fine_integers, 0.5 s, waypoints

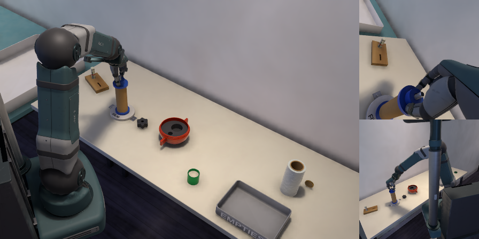R 360 427 169, 0 0 -100, 60 80 0, 16, tips 15 25 124, 16 68 125, 7 44 70. Base. Camera 29 -733 1050, 34 66 -67, 91 -42 4
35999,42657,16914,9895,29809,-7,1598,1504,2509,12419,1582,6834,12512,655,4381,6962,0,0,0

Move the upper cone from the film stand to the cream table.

36006,42695,20252,9889,29817,-1,130,1643,4100,12035,1760,5347,12121,656,4383,6529,-1,0,3
